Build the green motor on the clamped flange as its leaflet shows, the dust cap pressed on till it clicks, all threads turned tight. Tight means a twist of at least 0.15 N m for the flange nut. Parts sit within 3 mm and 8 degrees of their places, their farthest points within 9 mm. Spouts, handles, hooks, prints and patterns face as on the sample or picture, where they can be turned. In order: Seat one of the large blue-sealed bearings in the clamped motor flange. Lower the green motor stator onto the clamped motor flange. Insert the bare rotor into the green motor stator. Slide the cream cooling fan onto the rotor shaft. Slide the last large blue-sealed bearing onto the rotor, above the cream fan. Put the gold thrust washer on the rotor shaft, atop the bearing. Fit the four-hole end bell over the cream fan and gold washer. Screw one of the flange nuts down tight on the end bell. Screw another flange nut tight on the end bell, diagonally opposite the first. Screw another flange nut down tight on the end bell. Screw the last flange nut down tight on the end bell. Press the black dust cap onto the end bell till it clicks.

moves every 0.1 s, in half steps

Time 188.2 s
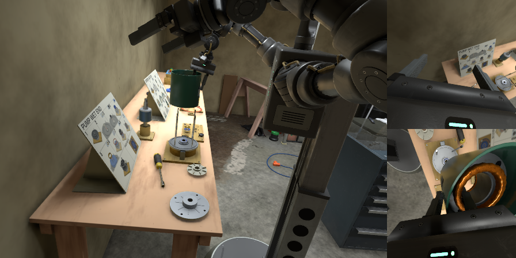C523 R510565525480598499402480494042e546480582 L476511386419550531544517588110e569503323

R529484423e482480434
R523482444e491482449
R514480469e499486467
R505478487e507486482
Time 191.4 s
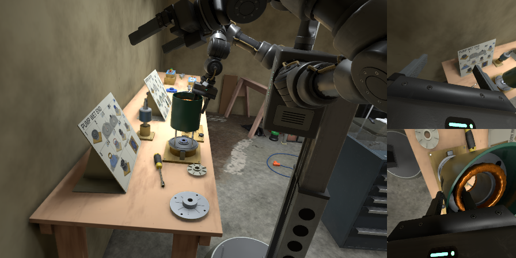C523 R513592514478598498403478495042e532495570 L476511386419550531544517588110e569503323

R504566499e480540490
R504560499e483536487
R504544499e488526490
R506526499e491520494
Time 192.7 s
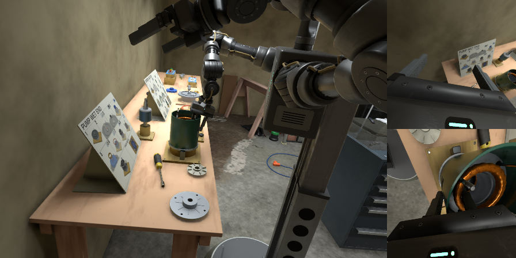C523 R513613514479598498402479495042e526513567 L477511386419550531544517588110e569503323

hold
hold
hold
hold
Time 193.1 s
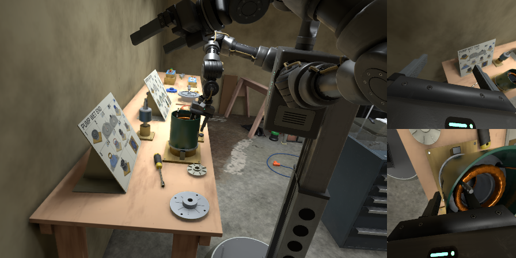C523 R513612514479598499402479495053e526513567 L477511386419550531544517588110e569503323

hold
hold
hold
hold
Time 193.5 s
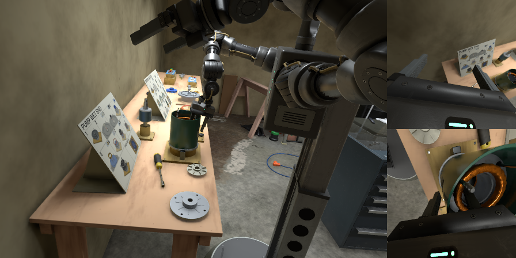C523 R513613514478598499403478495053e525513567 L477511386419550531544517588110e569503323

hold
R500502502
R498502502
R498502502
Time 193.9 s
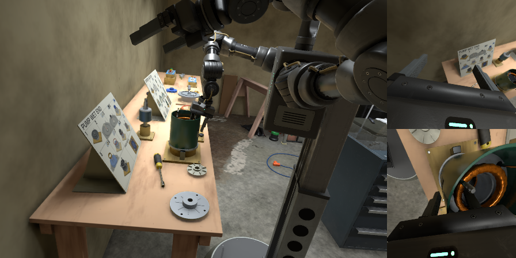C523 R513613514478598499402478495053e525513567 L477511386419550531544517588110e569503323

hold
hold
R500496500 L498502500
R502480500 L493518506502504498500
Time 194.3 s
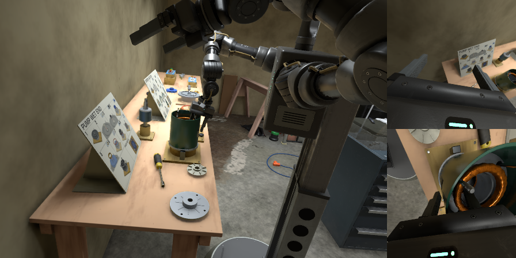C523 R513613514478598499402478495053e526513567 L477511386419550531544517588110e569503323

R502458500 L484540513503506493500
R500440500 L474564524504510491500
R498432500 L467582529504512489500
R496428501 L466596542505516487500
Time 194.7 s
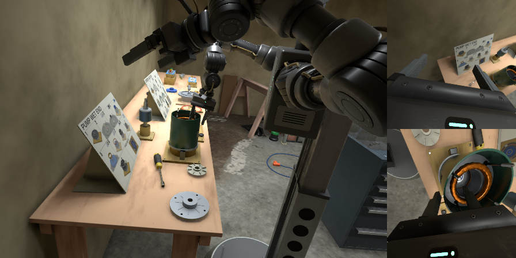C523 R513602514478598499403478495053e528506568 L472524390424554537551512585110e562510322

R495426503498500500500 L467604550505518485500
R493426506496504501500e528436517 L473606559503520485500
R488426509494510501493e530444524 L479606566501520485500
R471436516488518500500e531462541 L484604573501520485500
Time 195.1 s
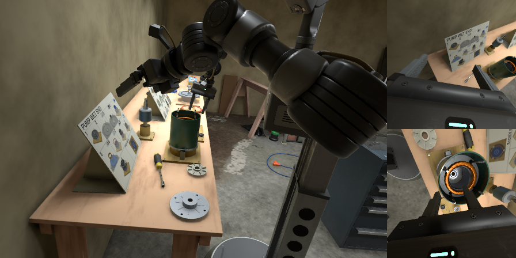C523 R511588515477597497403477499051e532494571 L467544402435560547562505578110e551519323

R450452527482524502500 L489602576501520485500
R429470539480530500500 L494600581500522488500
R418484546478534501500 L501598584498524488500
R410492549476536503500 L510594586498524488500
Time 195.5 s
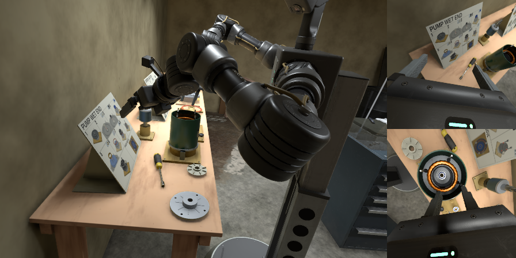C523 R498583523476596489405479522046e538494582 L467563417448565556573500568110e536534329

R410498549476536503500 L516592585496524489500
R408500550476534503500 L522590585496526491500
R410504547476534503500 L528588586494526491500
R408506550476536503500 L534586587494526491500
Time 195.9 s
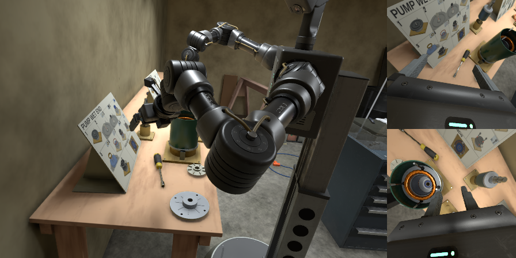C523 R481583532471593480413482545046e540502591 L471580433462570561583497555110e524548338

R408508550476536503500e502534518 L541582588492528493500
R409510552478536503500 L547582586492530493500
R412510549478534504500 L552582585491530494500
R414510547478534504500 L558580582491530494500e460546561
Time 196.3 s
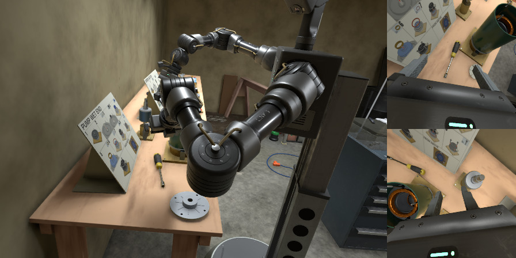C523 R464585542464589474426489566046e540509593 L480595449477574563592496539110e516561349

R417510544478532504500 L563578577489532496500e463536559
R423510543480530502500 L568578574489534498500e467534558
R432508539482526502500 L573578568487536499500e466530560
R445506530486522503500 L578576561485536499500e468532564
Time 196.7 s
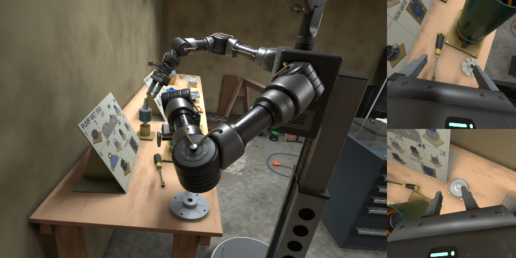C523 R450587550458585470440498580046e538515593 L493610462492579560598496518110e509568361

R459504521490516502500 L583574554486538501500e470526563
R478504511 L585574548484538501500e472528563
R491500504498504500500 L585572537484538503500e472518563
R498498500 L577562527484536503500e475512556
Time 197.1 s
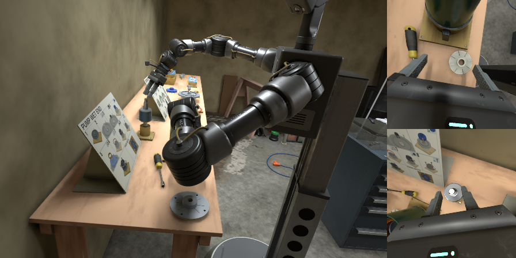C523 R446587552456584470444500583046e536518591 L507623470504584554600498496110e504573373

L565554517487532505500e482512549
L549542510489526504500
L536532505493518504500e492508532
L519516502496510501500e493498516
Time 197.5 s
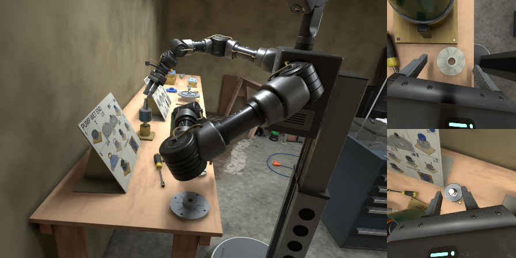C523 R446587552455584470444500583046e536518591 L518632472510589545598500478110e501575381

hold
L502500500
L500498500500500500500
hold
R497508496
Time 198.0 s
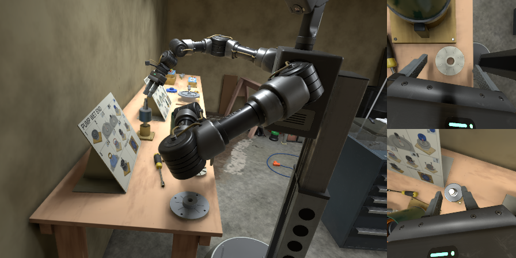C523 R446587552455584470444500583046e536518591 L518632472511589545597500477110e501574382

R492520493
R490530490
R490534490 L500500500
R492534493
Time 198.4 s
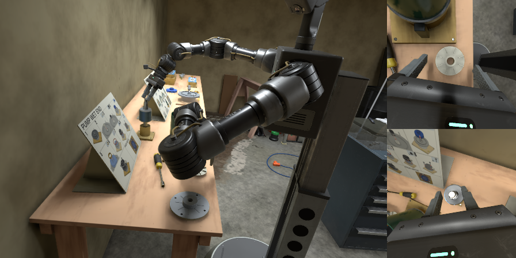C523 R444592550455584470444500583046e535521589 L518632472511589545597500477110e501574382

R495534497
R500532500
R500530500
R500520502
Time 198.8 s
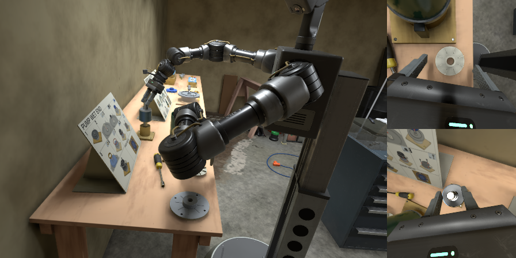C523 R444598550455584470444500583046e534525588 L518632472511589545597500477110e501574382

hold
hold
hold
R500500500500500502465
hold
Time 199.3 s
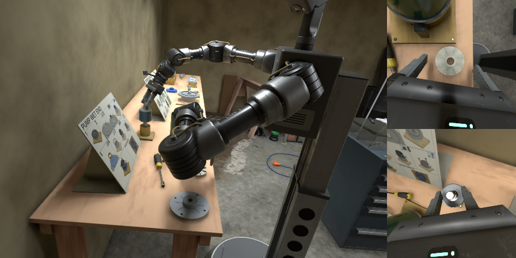C523 R444599550455584470444500583046e534526588 L518632472511589545597500477110e501574382

hold
hold
hold
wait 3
R500478500
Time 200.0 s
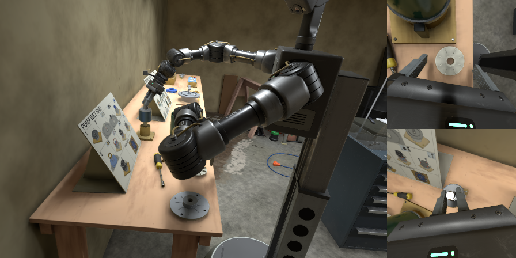C523 R444599550454584470444499583022e534526588 L518632472511589545597500477110e501574382

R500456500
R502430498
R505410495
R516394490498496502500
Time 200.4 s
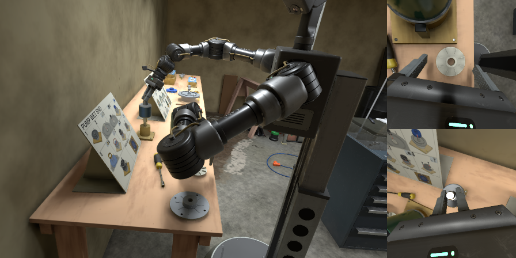C523 R444591550456585470444500583022e534520588 L518632473511589545597500477110e501574382

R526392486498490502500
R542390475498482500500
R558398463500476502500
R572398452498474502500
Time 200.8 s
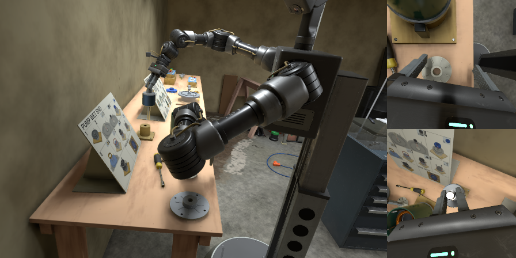C523 R450574546459585466437500577022e538509591 L518632473511589545597500477110e501574382

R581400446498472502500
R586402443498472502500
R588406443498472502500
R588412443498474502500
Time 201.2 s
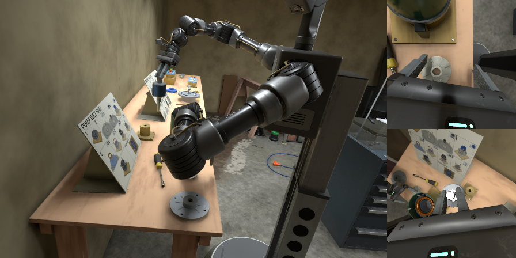C523 R465557536465584459424500565022e544499595 L518632473511589545597500477110e501574382

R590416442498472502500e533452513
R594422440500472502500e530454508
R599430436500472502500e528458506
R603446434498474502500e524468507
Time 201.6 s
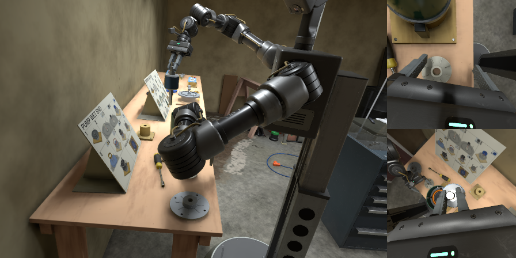C523 R479546526472585455415500553022e549491596 L518632473511589545597500477110e501574382

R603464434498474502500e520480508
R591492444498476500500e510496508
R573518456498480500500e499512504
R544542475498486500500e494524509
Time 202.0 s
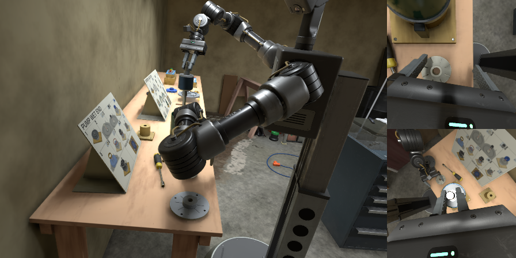C523 R497543514479584450407500538022e551489597 L518632472511589545597500477110e501574382

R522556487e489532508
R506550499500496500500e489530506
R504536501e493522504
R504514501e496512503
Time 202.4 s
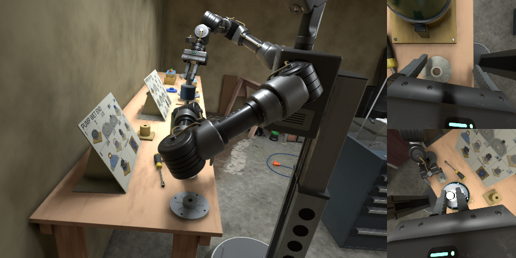C523 R499553512481584449406499534022e549495599 L518632473511589545597500477110e501574382

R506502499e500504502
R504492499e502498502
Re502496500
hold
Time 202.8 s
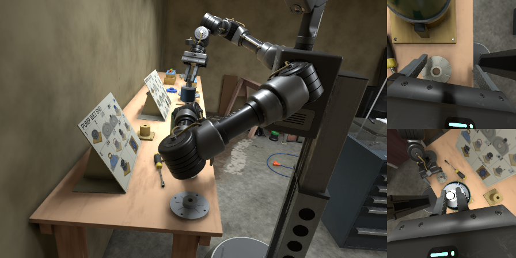C523 R500555512481584449406500534022e549496599 L518632472511589545597500477110e501574382

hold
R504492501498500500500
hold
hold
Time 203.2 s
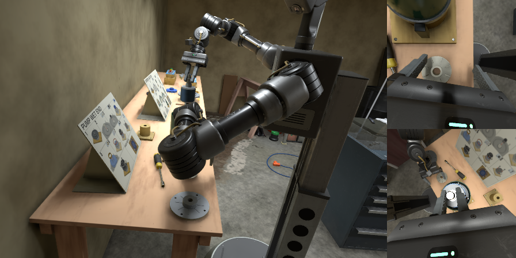C523 R500555512481584449406500534022e549496599 L518632472511589545597500477110e501574382

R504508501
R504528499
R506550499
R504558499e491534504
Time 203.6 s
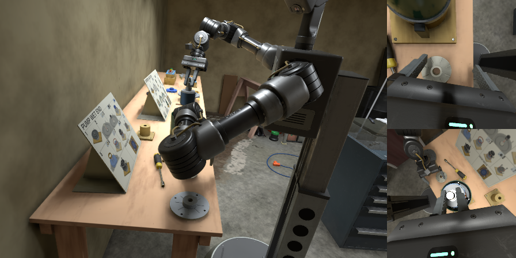C523 R500561512481584449406499534022e548500599 L518632472511589545597500477110e501574382

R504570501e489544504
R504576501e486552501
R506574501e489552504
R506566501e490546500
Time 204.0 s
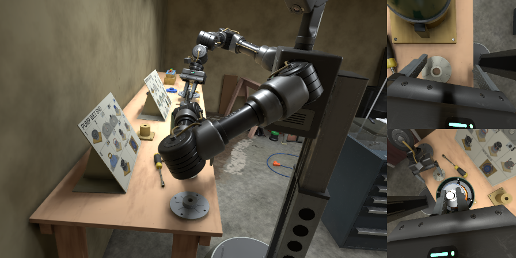C523 R500576512481584449406499534022e545510600 L518632472511589545597500477110e501574382

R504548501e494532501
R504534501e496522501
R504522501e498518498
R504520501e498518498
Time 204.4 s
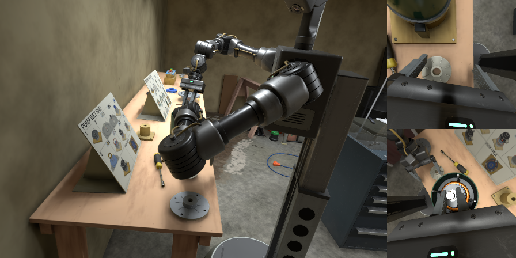C523 R500585512481584449406500534022e544516600 L518632473511589545597500477110e501574382

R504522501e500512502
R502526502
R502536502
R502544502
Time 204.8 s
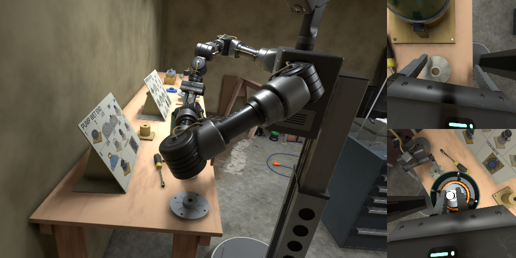C523 R500587512481584449406499534022e544517600 L519632472510589545597500477110e501574382

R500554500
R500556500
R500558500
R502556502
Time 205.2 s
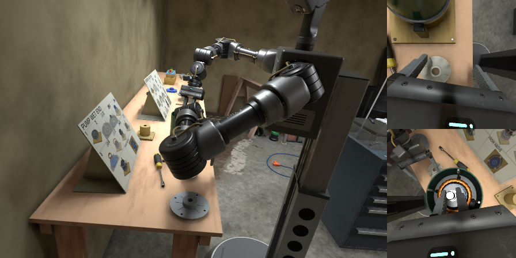C523 R500594512481584449406499534022e543522600 L519632472510589545597500477110e501574382

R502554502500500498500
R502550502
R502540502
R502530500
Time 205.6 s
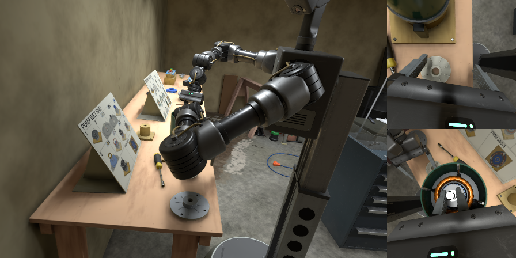C523 R500599512481583448406499534022e543526600 L519632472510589545597500477110e501574382

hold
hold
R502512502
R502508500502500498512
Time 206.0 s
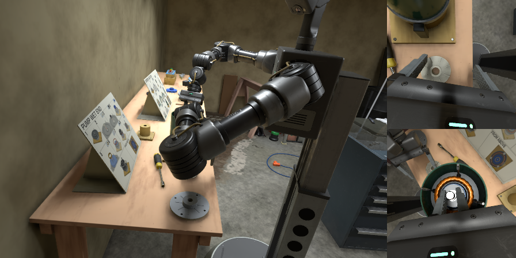C523 R500599512481583448406499534022e543526600 L519632472510589545597500477110e501574382

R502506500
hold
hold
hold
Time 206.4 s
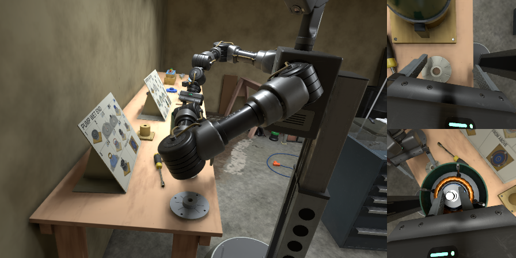C523 R500600512482584449406500534034e542526600 L518632472511589545597500477110e500574382

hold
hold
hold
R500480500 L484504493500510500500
